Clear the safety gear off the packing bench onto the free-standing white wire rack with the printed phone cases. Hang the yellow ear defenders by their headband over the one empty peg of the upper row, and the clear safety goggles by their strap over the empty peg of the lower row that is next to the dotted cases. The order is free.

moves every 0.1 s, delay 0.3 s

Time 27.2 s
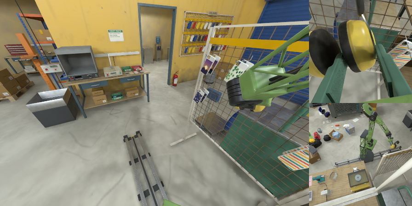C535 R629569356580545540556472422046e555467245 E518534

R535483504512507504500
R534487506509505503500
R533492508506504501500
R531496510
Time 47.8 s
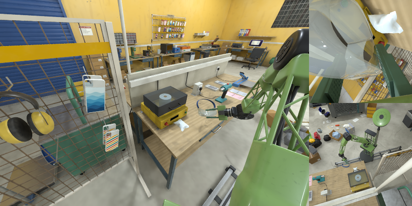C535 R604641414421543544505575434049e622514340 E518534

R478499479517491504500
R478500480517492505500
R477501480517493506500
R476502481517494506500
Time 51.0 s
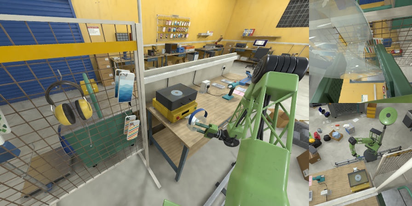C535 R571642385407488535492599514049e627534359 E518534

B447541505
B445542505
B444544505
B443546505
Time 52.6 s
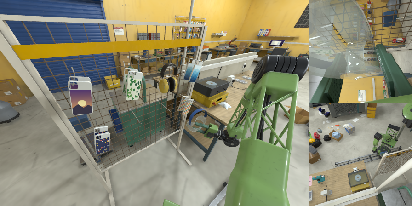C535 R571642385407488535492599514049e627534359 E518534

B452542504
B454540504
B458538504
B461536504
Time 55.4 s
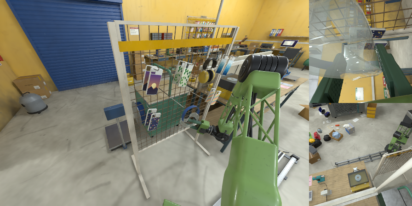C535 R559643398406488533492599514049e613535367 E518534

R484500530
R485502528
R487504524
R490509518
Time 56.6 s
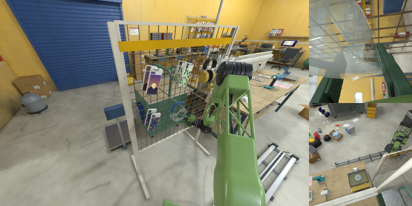C535 R546652421407488534492599514049e599545380 E518534

hold
hold
R500500500500500500517
hold
hold
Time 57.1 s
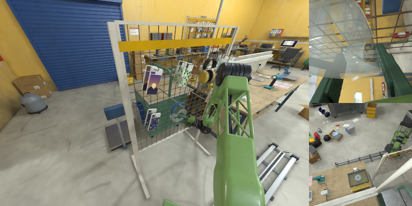C535 R546653421407488534492599513049e599546381 E518534

hold
hold
hold
R501501499
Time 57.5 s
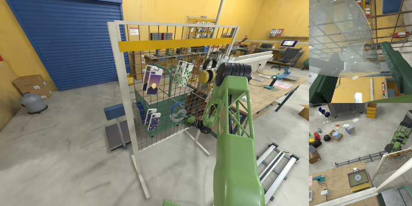C535 R546653421407488534492599514066e599546381 E518534

R503501498
R506501495
R509501491
R514503486
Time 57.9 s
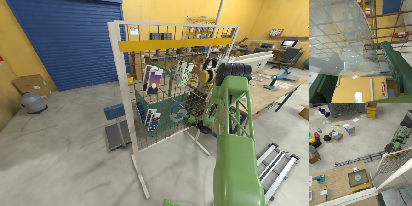C535 R547653420407488534492599514066e600546381 E518534

R518504482
R523505477
R528506473
R532507469500500499538
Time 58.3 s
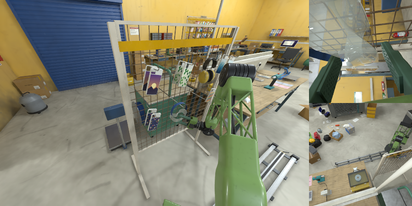C535 R552654415407488534492599514066e606547379 E518534

R534507466
R533506467
R529507471
R522505477
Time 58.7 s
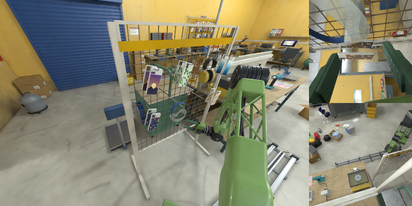C535 R565657402407489535493599514081e621549374 E518534

R515504485
R509502492
hold
hold
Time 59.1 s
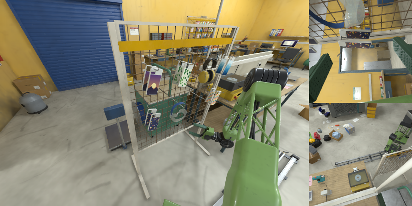C535 R575659392407489535493599513104e633550368 E518534

hold
hold
hold
hold
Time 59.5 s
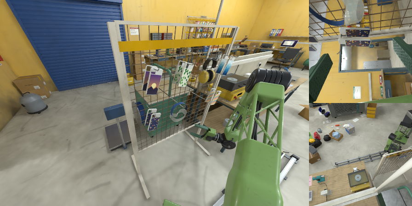C535 R576659391407489534493599513104e634551367 E518534

hold
hold
hold
hold
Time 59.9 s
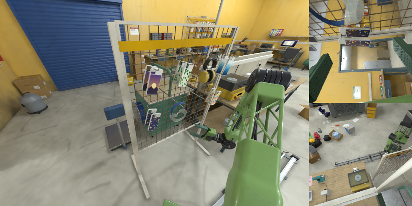C535 R576659391407489534493599513104e634551368 E518534

hold
hold
hold
hold
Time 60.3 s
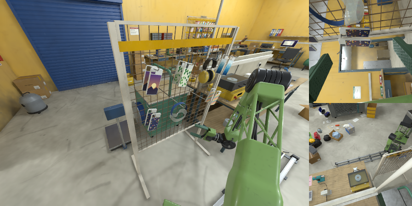C535 R576659391407489534493599513104e634551368 E518534

done
